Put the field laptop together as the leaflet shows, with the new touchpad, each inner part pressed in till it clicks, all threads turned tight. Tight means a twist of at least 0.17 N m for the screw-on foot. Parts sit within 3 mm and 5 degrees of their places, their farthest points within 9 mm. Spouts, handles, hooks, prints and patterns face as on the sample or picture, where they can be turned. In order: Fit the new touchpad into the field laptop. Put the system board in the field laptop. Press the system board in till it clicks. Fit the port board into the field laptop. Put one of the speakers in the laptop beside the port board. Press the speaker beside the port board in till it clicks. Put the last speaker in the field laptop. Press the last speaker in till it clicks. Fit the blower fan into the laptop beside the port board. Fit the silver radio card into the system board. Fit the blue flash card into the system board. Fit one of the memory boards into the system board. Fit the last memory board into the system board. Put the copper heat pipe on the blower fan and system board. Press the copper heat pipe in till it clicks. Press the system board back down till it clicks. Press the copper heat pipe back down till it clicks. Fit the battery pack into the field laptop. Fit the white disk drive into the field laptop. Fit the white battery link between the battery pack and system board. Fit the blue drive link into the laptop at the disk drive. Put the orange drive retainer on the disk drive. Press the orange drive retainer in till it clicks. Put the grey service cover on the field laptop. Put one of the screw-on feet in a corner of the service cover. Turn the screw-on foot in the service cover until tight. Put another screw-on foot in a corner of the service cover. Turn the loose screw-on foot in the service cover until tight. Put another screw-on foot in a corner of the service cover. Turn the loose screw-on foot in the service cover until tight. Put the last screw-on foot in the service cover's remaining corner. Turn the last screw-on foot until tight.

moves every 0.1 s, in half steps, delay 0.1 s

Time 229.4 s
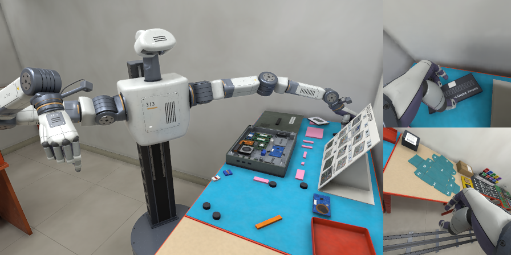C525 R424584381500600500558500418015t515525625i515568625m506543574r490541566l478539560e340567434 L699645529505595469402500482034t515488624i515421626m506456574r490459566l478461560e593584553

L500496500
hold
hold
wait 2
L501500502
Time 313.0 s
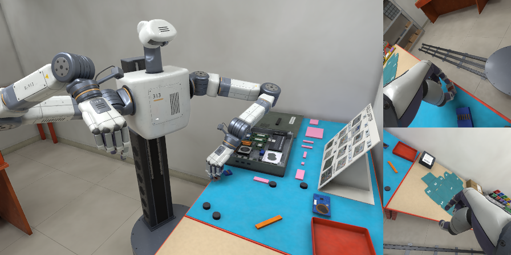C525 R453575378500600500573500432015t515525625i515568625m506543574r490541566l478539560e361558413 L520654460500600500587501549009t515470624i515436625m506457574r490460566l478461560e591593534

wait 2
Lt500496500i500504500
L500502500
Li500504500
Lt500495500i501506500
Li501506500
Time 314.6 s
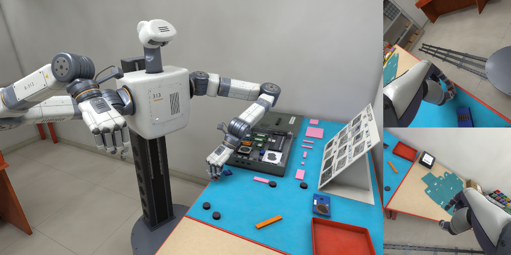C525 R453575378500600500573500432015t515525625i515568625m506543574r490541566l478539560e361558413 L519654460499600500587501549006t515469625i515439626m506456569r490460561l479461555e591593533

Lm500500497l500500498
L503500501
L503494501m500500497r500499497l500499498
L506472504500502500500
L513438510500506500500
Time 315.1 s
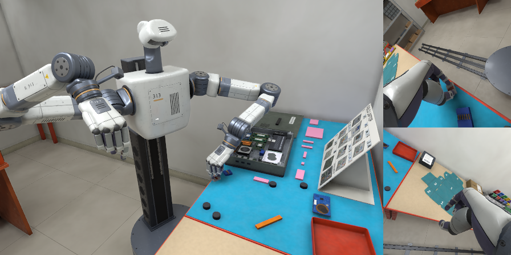C525 R454576378500600500573500432015t515525625i515568625m506543574r490541566l478539560e361558413 L520654460499600500587500549006t515469625i515440626m506456567r491460559l479460553e591593534

L534418527500512500500m500499497r499499499l500499499
L561414550500522500500
L585428570500532500500
L601440580500538500500r500498499
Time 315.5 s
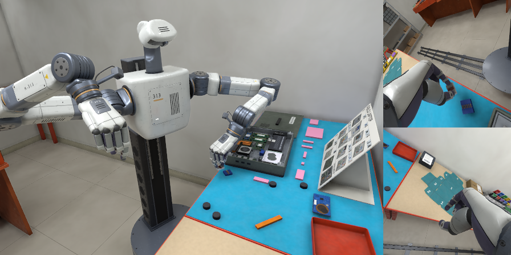C525 R453576378500600500573500432015t515525625i515568625m506543574r490541566l478539560e361558413 L526641465500600500590500543007t515469625i515440626m507455563r490458557l478459552e593587541

L608454586502540499500e491470594
L609464585502540499500e487474584
L610472587502540499500e484478577
L613478588502540499500
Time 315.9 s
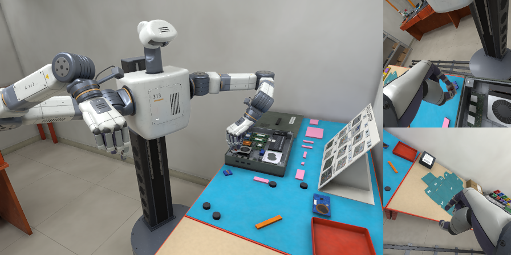C525 R454576378500600500573500432015t515525625i515568625m506543574r490541566l478539560e361559413 L548630483500600499599500515007t515469625i515440626m507455563r490457556l478459551e590580564

L612488591502540499500
L614496590503542501500
L614506590502542499500
L614514590502542499500
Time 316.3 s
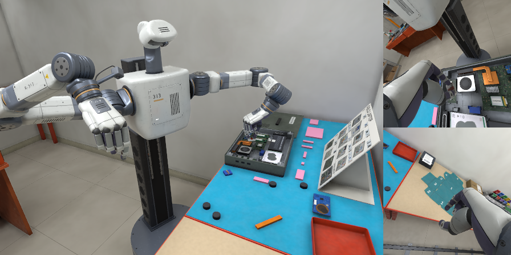C525 R454575378500600500573500432015t515525625i515568625m506543574r490541566l478539560e361559413 L566628498500600499600500492007t515469625i515440626m507455563r490457556l478459551e587579572

L612524591502540499500
L611536589502540499500
L595544577502536499500
L571550556503526497500
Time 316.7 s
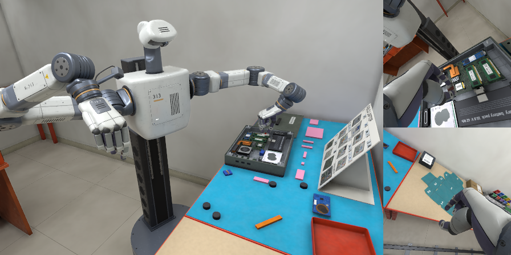C525 R454575378500600500573500432015t515525625i515568625m506543574r490541566l478539560e361559413 L590632517499600499593501463007t515469625i515440626m507455563r490457556l478459551e584579579

L542542532503516497500
L520524515
hold
hold
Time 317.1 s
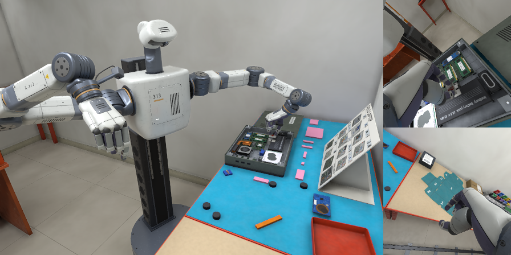C525 R454575378500600500573500432015t515525625i515568625m506543574r490541566l478539560e361559413 L597639523500600500589500455007t515469625i515440626m507455563r490457556l478459551e584580579

hold
L497510499500498500500
L496518500
L496526502500498500500
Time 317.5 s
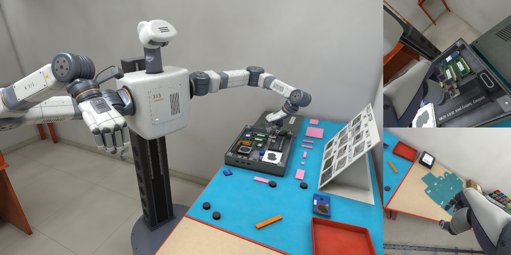C525 R454575378500600500573500432015t515525625i515568625m506543574r490541566l478539560e361558413 L597640523500600500589500455007t515469625i515440626m507455563r490457556l478459551e584580579

L498526501
L498522501
L500514500
L500508500
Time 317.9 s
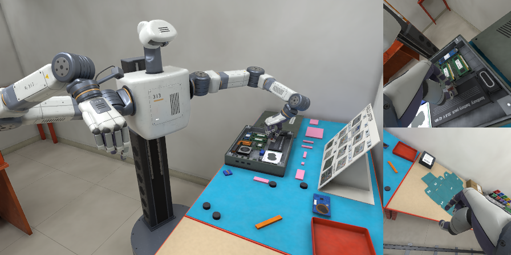C525 R454575378500600500573500432015t515525625i515568625m506543574r490541566l478539560e361558413 L596644523500600500590500456007t515470625i516440626m507455563r490457556l478459551e584581579

hold
hold
L502512499
L500518500
L500522500
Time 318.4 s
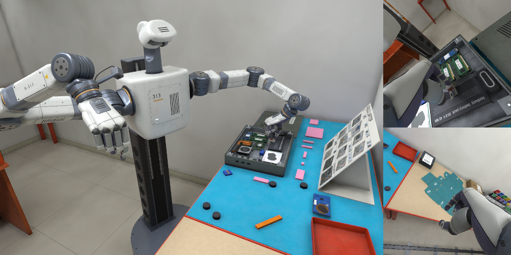C525 R453576378500600500573500432015t515525625i515568625m506543574r490541566l478539560e361559413 L596644523500600500590500456007t515470625i516440626m507455563r490457556l478459551e584581579

L500524500
L502530499
L503534501
hold
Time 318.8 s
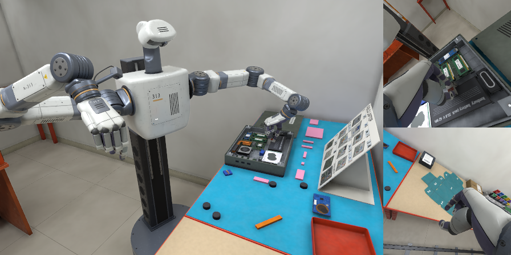C525 R453575378500600500573500432015t515525625i515568625m506543574r490541566l478539560e361558413 L596644523501600500590499456008t515471625i516441625m507455563r490457556l478459551e584581579

L504534500
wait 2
L504530498t501486496i501509497m500500501r500500501
L504528498t501491498i501503499m500500502r500501502l500500502
L504522498t500497499i499496500m500501506r500501505l500501503
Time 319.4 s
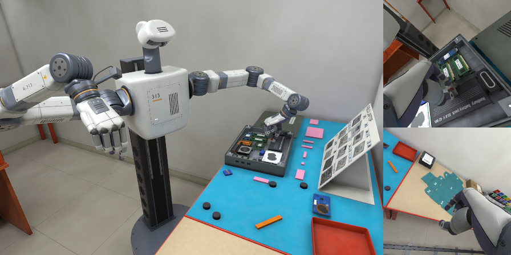C525 R453576378500600500573500432015t515525625i515568625m506543574r490541566l478539560e361559413 L596644523501600500590499456008t515472625i516441625m507455563r490457557l478459552e584581579

L504514500t500500499i499494501m500501510r500502505l501502507
L504508500i499494501l501502506
L502496499i499493501r500500502
L497468497501498502500i499493501r500500502
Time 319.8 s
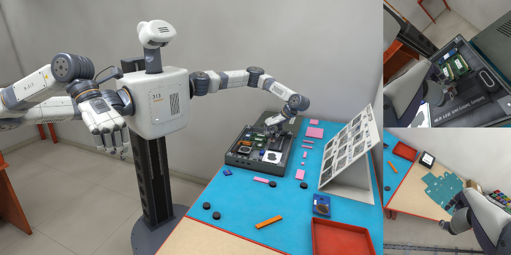C525 R453576378500600500573500432015t515525625i515568625m506543574r490541566l478539560e361559413 L597644523500600500590500456009t515471624i515438625m507456573r490459562l479461558e584581579

L486442489500494500500m500500501r500500502l500500501
L457440462500486500500i500500501r500500502e505486496
L426460432500476500500i500502500r500500502e510490483
L407480412500470500500
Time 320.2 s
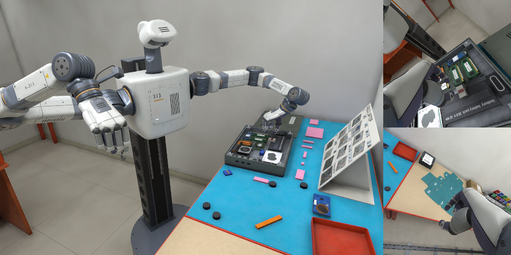C525 R453575378500600500573500432015t515525625i515568625m506543574r490541566l478539560e361558413 L589634516500600500593500463011t515471624i515434626m507456574r490459564l479461559e585579578

L401492408500466500500r500501501
L400500411501466502500r500501501
L399504409499466503500
L399508409499466503500
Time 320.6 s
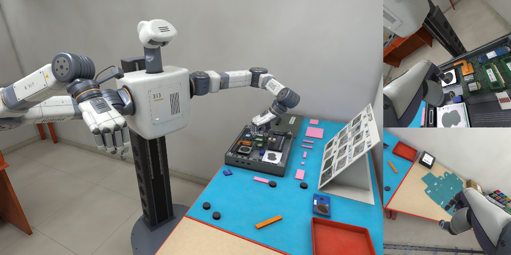C525 R454575378500600500573500432015t515525625i515568625m506543574r490541566l478539560e361558413 L573634501500600501598500482011t515471624i515435625m507456574r490460566l479461559e587580573

L401512408498466501500e517512440
L401518408498466501500e517510434
L401520408498466501500e515512426
L399526409498466501500e513516420
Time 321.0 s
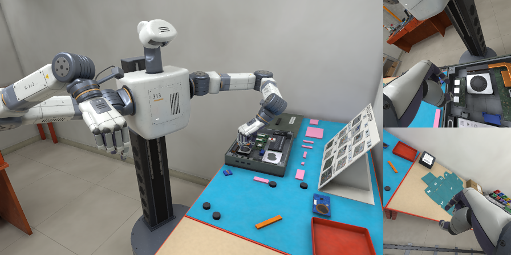C525 R454575378500600500573500432015t515525625i515568625m506543574r490541566l478539560e361558413 L554636483500600501600500504011t515471624i515435625m507456574r490460566l479461559e590582561

L403530414498468501500
L423532429498474501500
L442530447498482501500
L469522470498490501500
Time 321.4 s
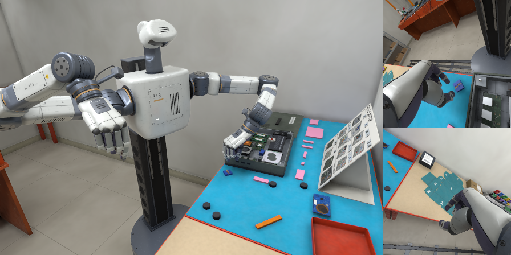C525 R454575378500600500573500432015t515525625i515568625m506543574r490541566l478539560e361558413 L536642467500600501597500523011t515471624i515435625m507456574r490460566l479461559e593587544

hold
hold
L500500500
hold
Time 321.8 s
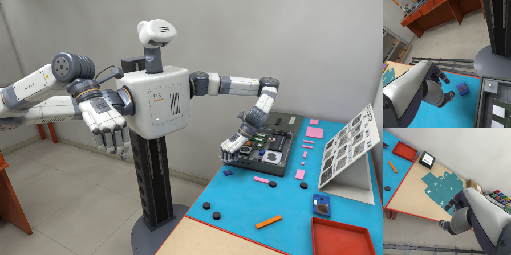C525 R454575378500600500573500432015t515525625i515568625m506543574r490541566l478539560e361558413 L535643466500600500597500525011t515471624i515435625m507456574r490460566l479461559e592588542

L499506503
L498518510
L495534519
L493546525
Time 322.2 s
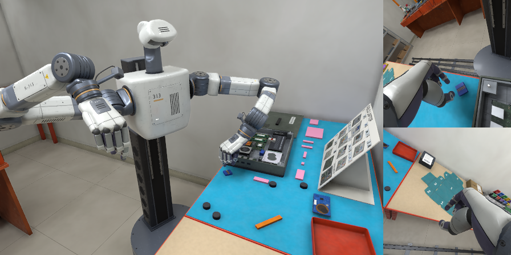C525 R454576378500600500573500432015t515525625i515568625m506543574r490541566l478539560e361558413 L534645467500600500597500525011t515471624i515435625m507456574r490460566l479461559e592588543

L494548520
L497538512
L500526504
L500516500
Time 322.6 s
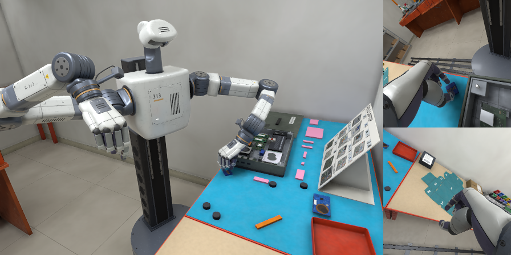C525 R454575378500600500573500432015t515525625i515568625m506543574r490541566l478539560e361558413 L533653470500600500597500525011t515471624i515435625m507456574r490460566l479461559e592591545

L500510500
hold
L500502500500498500500t500500501
hold
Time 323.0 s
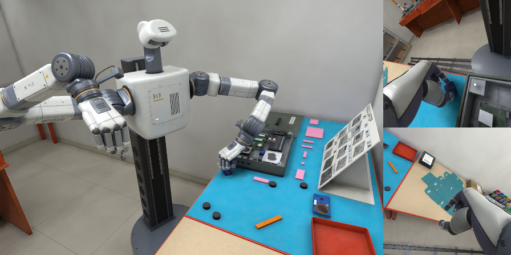C525 R453575378500600500573500432015t515525625i515568625m506543574r490541566l478539560e361558413 L533654470500600500597500525011t515471624i515435625m507456574r490460566l479461559e592592545

hold
Lt500495500i500505500
Lt500494500
Li500505500
Lt500493499i501507499
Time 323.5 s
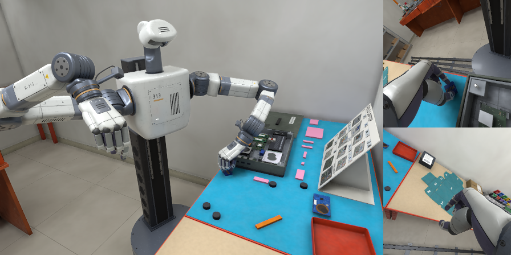C525 R453575378500600500573500432015t515525625i515568625m506543574r490541566l478539560e361558413 L533654470500600500597500526009t515470625i515437626m507456574r490460566l479461559e592592545

hold
Lt501489497i502510497m500500498r500500498l500500499
Lt502486496i502513496m500500497r500500497l501500497
hold
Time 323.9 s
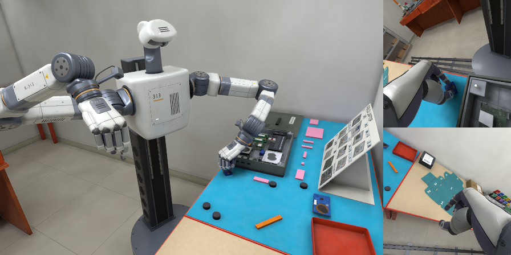C525 R453575378500600500573500432015t515525625i515568625m506543574r490541566l478539560e361558413 L533654470500600500597500526006t515468625i516439626m507456572r490460564l479461558e592592545

Lm500500497r500500497l501499497
Lm500500497r500500497l501500498
Lm500500497l500500498
Lm500500497r500500497l500500498
hold
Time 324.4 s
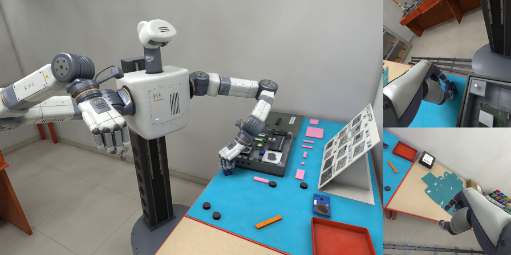C525 R453575378500600500573500432015t515525625i515568625m506543574r490541566l478539560e361558413 L533654470500600500597500526006t514468625i515439626m507456568r490460560l479460555e592592545

Lm500500497r500499497l500499498
hold
Lm500500497l500499498
Lm500500497r499499499
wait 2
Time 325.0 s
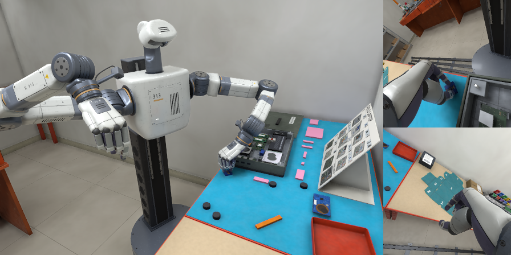C525 R453575378500600500573500432015t515525625i515568625m506543574r490541566l478539560e361558413 L533654470500600500597500526006t514468625i515439626m507456563r490459557l478459552e592592545

L502498499m500499500r500499499l500499499
L503486501e503486501
L506454504500504500500
L515422509500508500500
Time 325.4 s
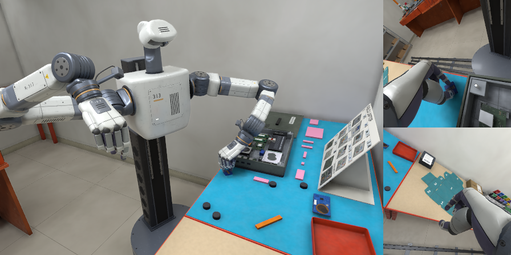C525 R454576378500600500573500432015t515525625i515568625m506543574r490541566l478539560e361559413 L533653470500600500597500526006t515468625i515439626m507455563r490458556l478458551e592591545

L543402523500520500500
L572404540500530500500
L598420553500542500500
L610438561500548500500e496474545
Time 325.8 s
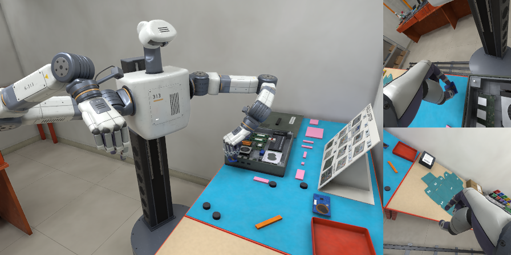C525 R453575378500600500573500432015t515525625i515568625m506543574r490541566l478539560e361558413 L541637474500600500599500515006t515468625i515439626m507455563r490458556l478458551e592585551

L620462565500554500500e495480539
L624484568502554499500e495488528
L622516569502554499500e495500519
L616540565502552499500e496502517
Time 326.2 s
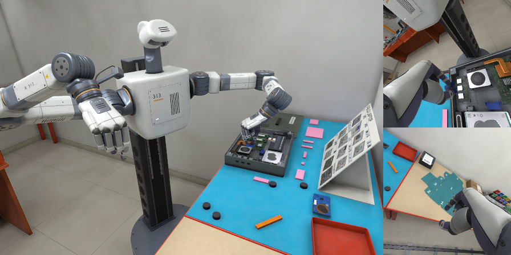C525 R453575378500600500573500432015t515525625i515568625m506543574r490541566l478539560e361558413 L565628488500600499597500478006t515468625i515439626m507455563r490458556l478458551e591581560

L588558551502540499500
L556558532502526499500
L526540515
hold
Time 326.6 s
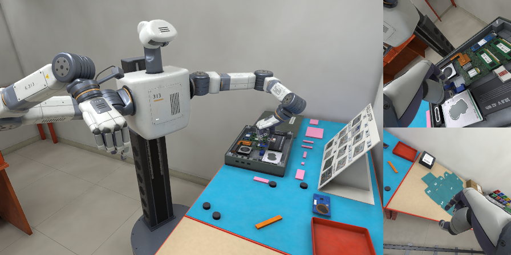C525 R454575378500600500573500432015t515525625i515568625m506543574r490541566l478539560e361558413 L580638497499600499590501455006t515468625i515439626m507455563r490458556l478458551e591582561

hold
hold
L499510503502496499500
L497520503502494499500
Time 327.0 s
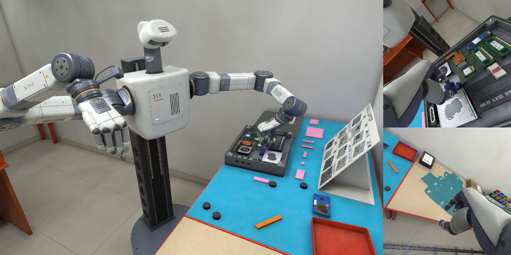C525 R454575378500600500573500432015t515525625i515568625m506543574r490541566l478539560e361558413 L581639497500600500589500455006t515468625i515439626m507455563r490458556l478458551e591583561

L497530503502494499500
L498530501
L500524500
L500516500
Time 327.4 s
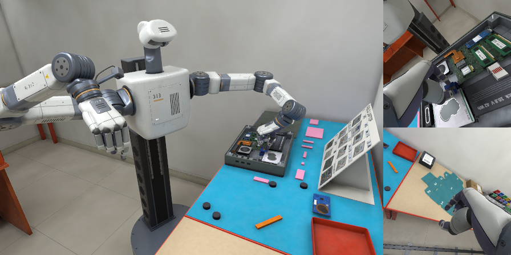C525 R454575378500600500573500432015t515525625i515568625m506543574r490541566l478539560e361558413 L580644498500600501591500458006t515468625i515439626m507455563r490458556l478458551e590584561

L500508500
hold
hold
hold
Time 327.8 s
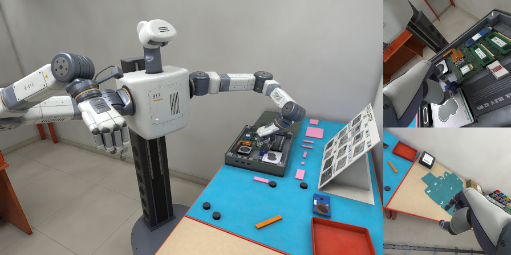C525 R453575378500600500573500432015t515525625i515568625m506543574r490541566l478539560e361558413 L580645498500600500591500458006t515468625i515439626m507455563r490458556l478458551e590584561

L502512499
L500516500
L500520500
L500524500
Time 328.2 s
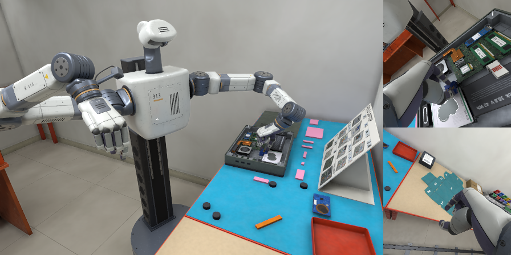C525 R453575378500600500573500432015t515525625i515568625m506543574r490541566l478539560e361558413 L580645497500600500591500458007t515469625i515439626m507455563r490458556l478458551e590584561

L502530499
L503534501
hold
hold
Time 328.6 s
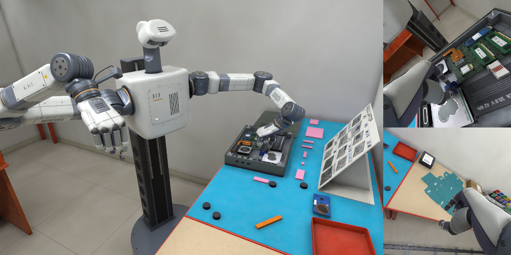C525 R453575378500600500573500432015t515525625i515568625m506543574r490541566l478539560e361558413 L580645498500600500591500458007t515470625i516440626m507455563r490458556l478458551e590584561

hold
L504532500r500499500
L504528498t501488496i501508497m499500502r500500501l500501501
L504522498t500496498i500501499m499501503r500501506l501501503
L504518498t500501499i499496500m499501509l501502507
L504510500i499495500m500501506r500502508l500501505
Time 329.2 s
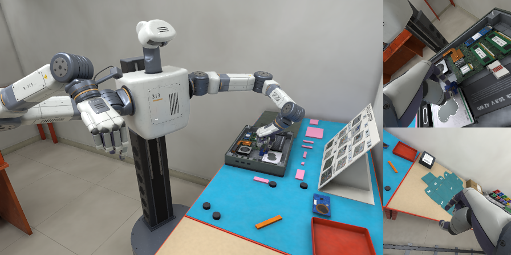C525 R453576378500600500573500432015t515525625i515568625m506543574r490541566l478539560e361559413 L580645498500600500591500458007t515470625i516440625m506455565r490458558l478459552e590585561

L503502501t500502500i499495501r500501505l500501502
L502484499i499495501m500500502r500501503l500500502
L500466500i499495501m500500502r500500501
L500454500i500498500m500500502r500500501
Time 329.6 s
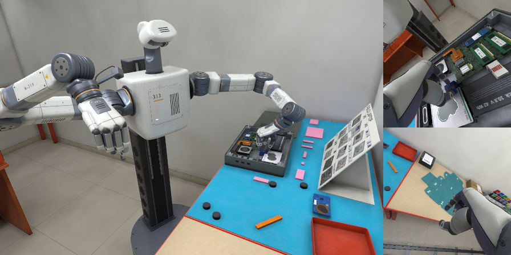C525 R454576378500600500573500432015t515525625i515568625m506543574r490541566l478539560e361559413 L580645497500600501591500458010t515471624i515436625m506456571r490460565l478460557e590585561

L498456501i500501500m500500502l500500501
L500472500m500500502
hold
Lt500499500l501501501
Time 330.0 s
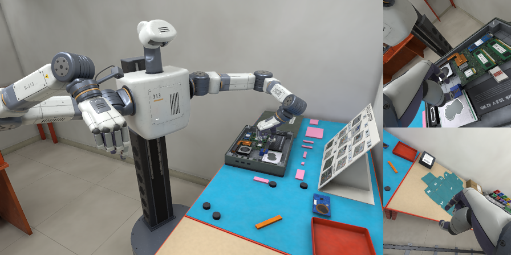C525 R453575378500600500573500432015t515525625i515568625m506543574r490541566l478539560e361558413 L580637498500600500591500458011t515472624i515434626m506456573r490460566l478460559e590583562

hold
hold
Lt500501500i500498500
Lt500510502i499488502
Lt500524502i499474501
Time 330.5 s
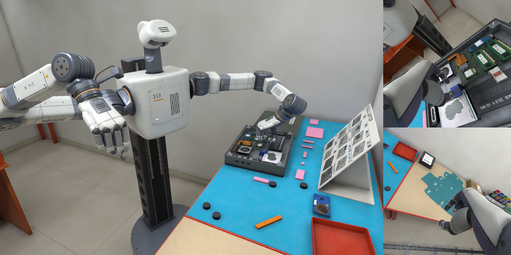C525 R454575378500600500573500432015t515525625i515568625m506543574r490541566l478539560e361558413 L580637498500600500591500458014t515473625i515432626m506456574r490460566l479461560e590583562

Lt500535500i500467499
Lt500532497i501472496
hold
hold
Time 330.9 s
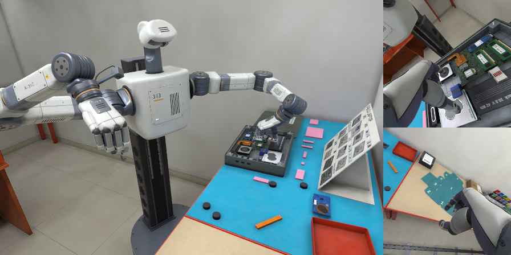C525 R454575378500600500573500432015t515525625i515568625m506543574r490541566l478539560e361558413 L580637498500600500591500458067t515510624i515398625m506456574r490460566l479461560e590583562

hold
hold
L494492476500484500500t501489501i500511500
L489484450500464500500
L483482411500440500500t500487500i500510499e508494464
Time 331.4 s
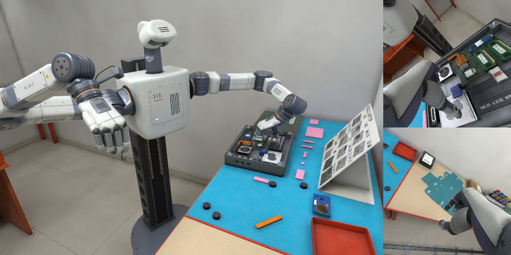C525 R454575378500600500573500432015t515525625i515568625m506543574r490541566l478539560e361558413 L580636495500600500593500463061t515507624i515404626m506456574r490460566l479461560e591583560

L480488389500422500500t500490496i500510488
L475496373500410500500t500488489i501512482
L474500372500408500500t501487484i501510485
L474504372500408500500t500489486i501509492
